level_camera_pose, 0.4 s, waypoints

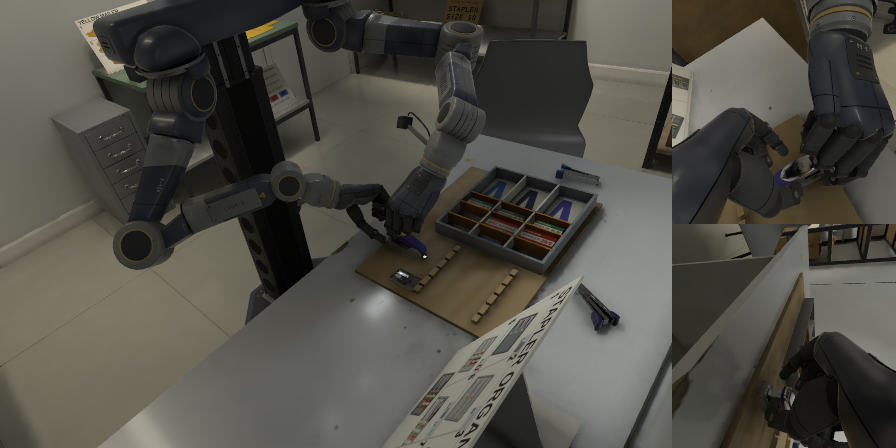R 13 606 739, 54 70 -46, 68 -5 73, 20, tips 15 22 124, 16 72 125, 6 43 74, -10 40 66, -22 39 59. L 41 582 713, -15 98 15, 72 0 69, 21, tips 15 -22 124, 15 -71 125, 6 -44 74, -10 -40 66, -22 -39 59. Base. Camera 1397, -10 61 79, 99 16 0
R503652435554570454568495573020t500500500i500500500m500500500r500500500l500500500 L510646428485598515572500569021t500500500i500500500m500500500r500500500l500500500 B500500500

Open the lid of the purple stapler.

R505656433554571454569495572020t499500500m501500499 L510650429486598515572500569020i499501500
